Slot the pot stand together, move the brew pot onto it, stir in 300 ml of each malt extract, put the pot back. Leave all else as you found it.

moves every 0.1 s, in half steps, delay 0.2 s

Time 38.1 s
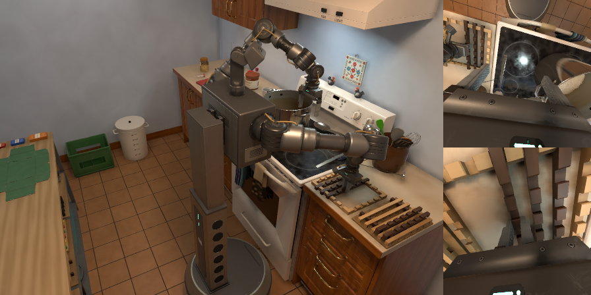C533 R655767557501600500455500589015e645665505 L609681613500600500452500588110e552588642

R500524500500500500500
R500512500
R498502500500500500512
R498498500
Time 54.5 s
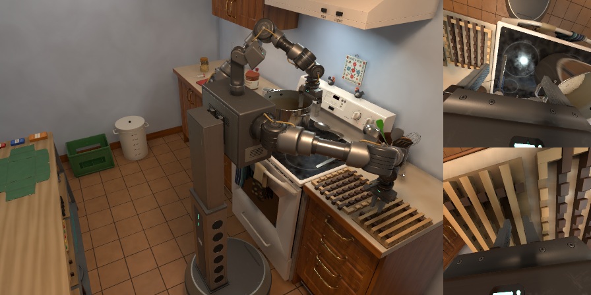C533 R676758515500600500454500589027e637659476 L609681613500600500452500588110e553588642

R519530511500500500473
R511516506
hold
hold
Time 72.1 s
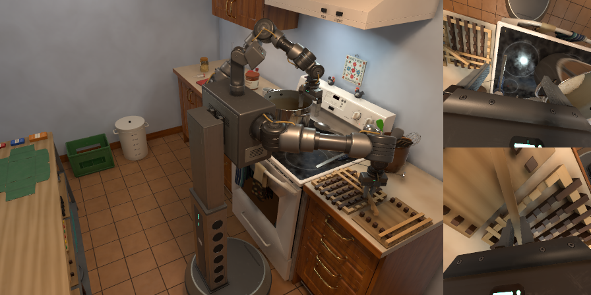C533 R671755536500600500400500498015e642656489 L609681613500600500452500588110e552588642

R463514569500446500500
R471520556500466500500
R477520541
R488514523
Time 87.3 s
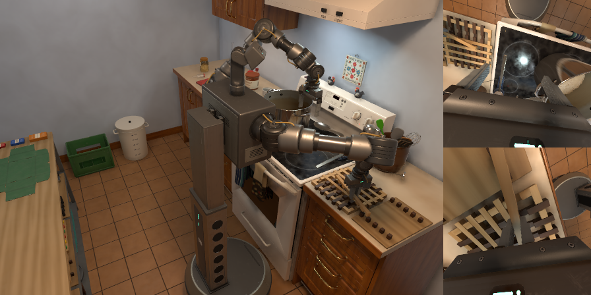C533 R653756534501600499404500473015e640655483 L609681613500600500452500588110e552588642

R466520535500486500500e510514540
R483516518
R495506505
hold
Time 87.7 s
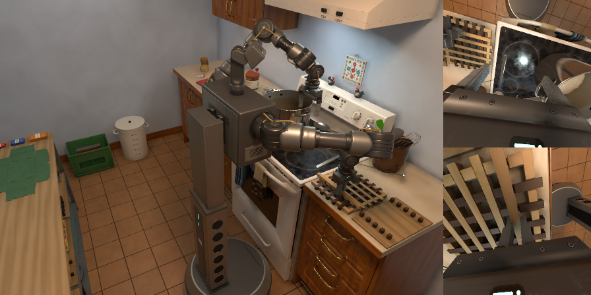C533 R644760545501600500411500454015e644656494 L609681613500600500452500588110e553587642

hold
hold
hold
hold
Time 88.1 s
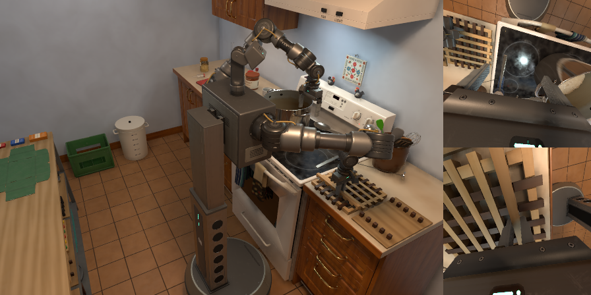C533 R643761545501600500411500454015e644657495 L609681613500600500452500588110e552588642

R502500500
hold
hold
hold
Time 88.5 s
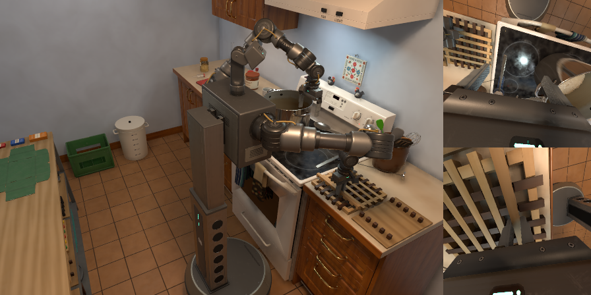C533 R644761545501600500411500454015e644657495 L609681613500600500452500588110e552588642

R498506500502500502500
R498512498
R500518498
R500522498
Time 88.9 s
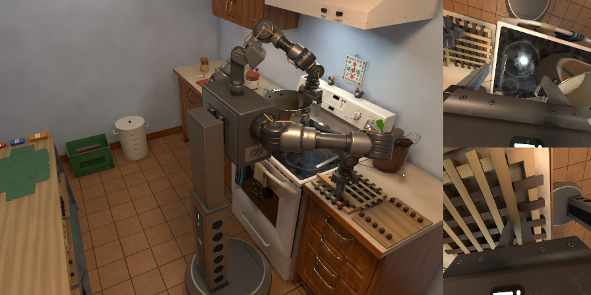C533 R643761545500600500411500454015e644658495 L609681613500600500452500588110e552588642

R500526500
R500530500
R500534500
R500536498
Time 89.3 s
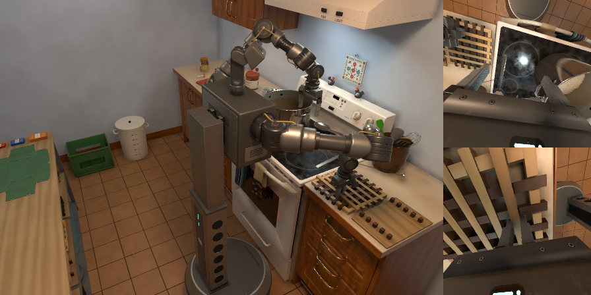C533 R643765545500600501411500454015e644660495 L609681613500600500452500588110e552588642

R500528498
R500526498
R500516498
R500504498500500502512
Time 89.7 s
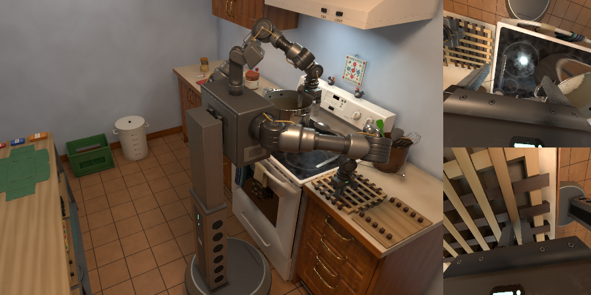C533 R643767545500600501411500454015e644662496 L608681613500600500452500588110e553588642

R500500498
hold
hold
R498494500
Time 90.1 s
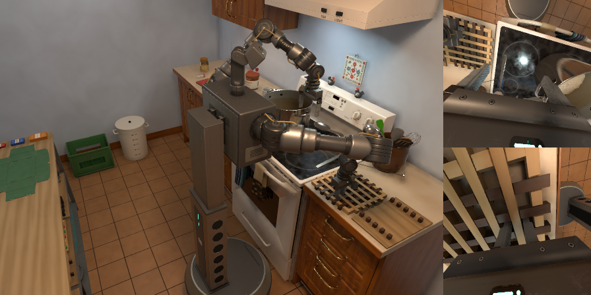C533 R644768545500600500411500454027e644662495 L610682613500600500452500588110e552588642

R501484496
R503470492
R508450485e495462479 Le498500500
R509436481e492452471
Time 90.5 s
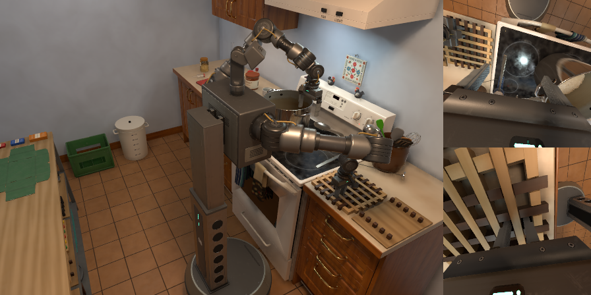C533 R644766545499600500411500454027e644662495 L609681613500600500452500588110e552588642

R509440481e492458474
R504458488
R503478494
hold
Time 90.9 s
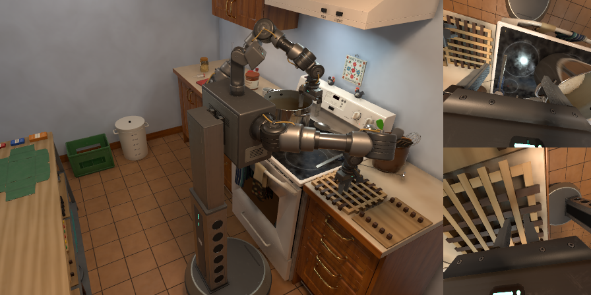C533 R645754541500600501411500454027e642654489 L609681613500600500452500588110e552588642

hold
hold
hold
hold
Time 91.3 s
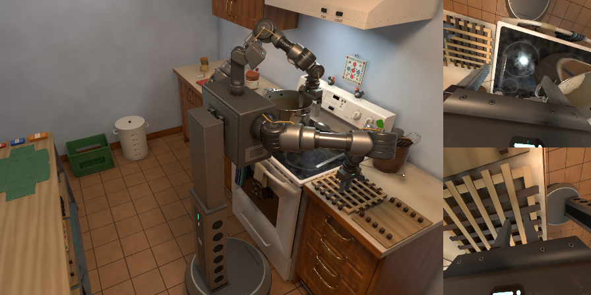C533 R646753541499600500411500454027e642652488 L609681613500600500452500588110e552588642

hold
R498500500
hold
hold
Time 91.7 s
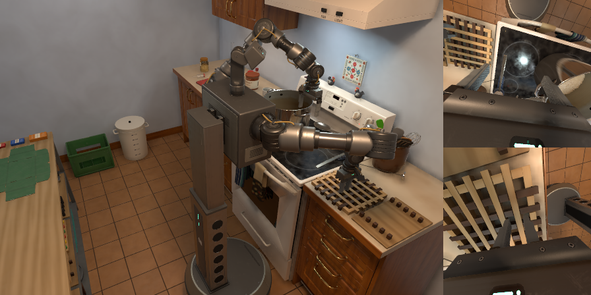C533 R646752541499600500411500454027e642652488 L609681613500600500452500588110e552588642

hold
R498496516506496501500 L501500506496494497500
R497494534512490502505 L504502515491488495497
R493488558521482505500 L508504528485478490500
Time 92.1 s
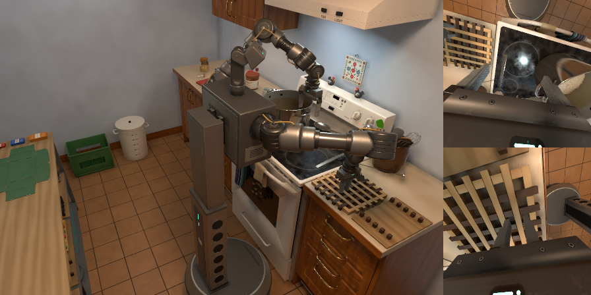C533 R645753541499600500411500454027e642652488 L609681613500600500452500588110e552588642

R491482582531476509510 L512504538480470485494
R487474609543468509500 L516506553473460480500
R482466631553462508507e500518500 L521506564465450474496
R477456648562456505500e505520505 L521506574460444472500
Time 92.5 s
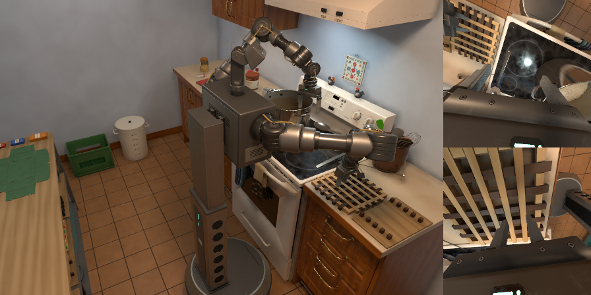C533 R644750554494598518418505443037e642653488 L612682619509599489438514577104e551589654

R474448658569452500507e506528515 L524504583458438471496
R469440659572452495500 L523502588456436469500
R464438652572454491507 L520506592456436469495
R461432646573458485500 L518502596458436471500
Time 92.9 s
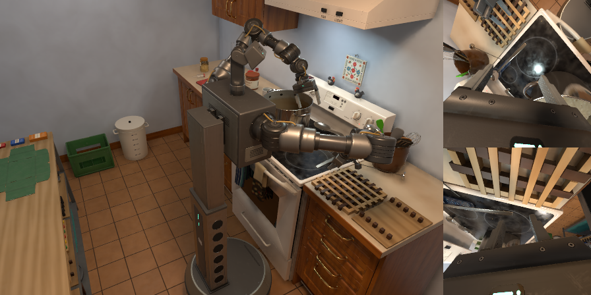C533 R640741584481582553439532428051e642657490 L617683634536589472420545539096e542597682

R460430642576462479500 L517500602456436471496
R455426635575468475500e504556553 L512500607456436471500e418578585
R452424628575472473500e502556563 L505502614456438473495e418578572
R453426620571478472500e498560568 L498500619453438475500e416580562
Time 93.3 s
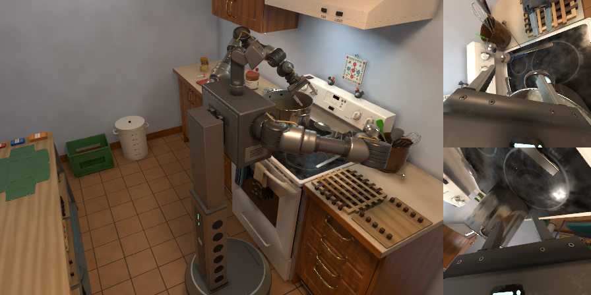C533 R633727614469551580466573441058e644668497 L620684654567568470426565484087e527612706

R455430606567484472503e493562570 L491502624449438476494e415582554
R460440587559490475500e490552563 L484504629447442478500e412580543
R467450568548494479500 L477504634444444479495
R477466547532498487500 L469506637440448481500
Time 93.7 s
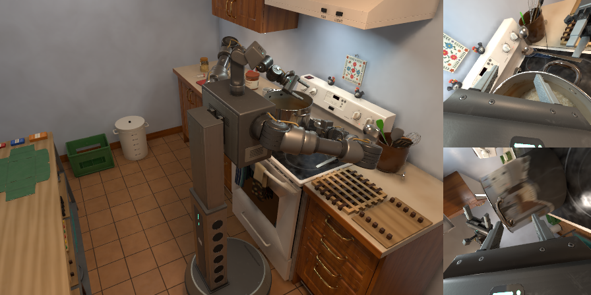C533 R624712637463516591490597478061e644679511 L620684679587547485456561434076e510629719

R483478530522500491500 L461508636436454480494
R492488513 L451510636430460479500e410564508
R497496504504500499500 L445510631428468479496e415550501
L436514624424476480500
